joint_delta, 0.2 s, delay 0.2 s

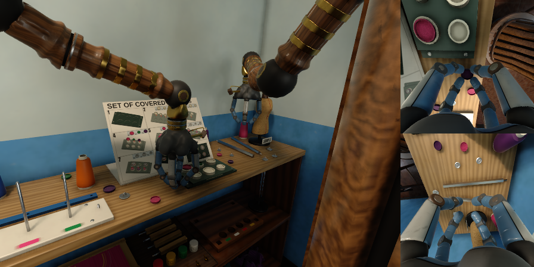R joints -16 32 47 82 -23 -104 9, 702 -399 161, 0 0 -100, 75 -66 0, 36, tips 0 -28 179, 28 0 179, 0 28 179, -28 0 179. L joints 34 59 -123 102 -130 69 -39, 481 51 39, 0 0 -100, -56 -83 0, 28, tips 0 23 179, 24 0 179, 0 -24 179, -24 0 179. Torso joints 616. Base. Camera -100 281 392, 84 -45 -29, -46 -89 4

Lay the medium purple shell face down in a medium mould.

R500500500500500500500501t500500500i500500500m500500500r500500500 L395499594431553533486485t500497499i497500498m500503498r504500498 B500500500
